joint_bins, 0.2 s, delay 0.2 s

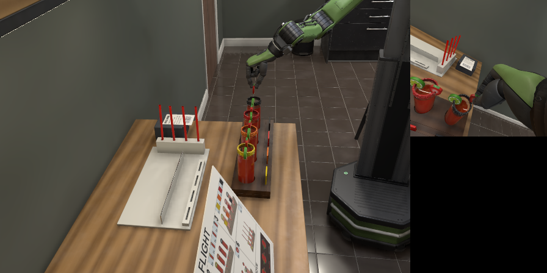R joints 25 42 77 -86 73, 522 -576 1041, 11 -8 -99, 11 -99 9, 0, tips 15 38 125, 16 55 126, 7 44 66, -10 41 58. Torso joints 851. Base. Camera 1750 -258 1644, -77 -33 -55, -36 93 -6

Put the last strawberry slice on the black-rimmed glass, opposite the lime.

127 128 127 130 129 0 128 128 128 128 128 128 128 128 128 128 128 128 128 128 128 128
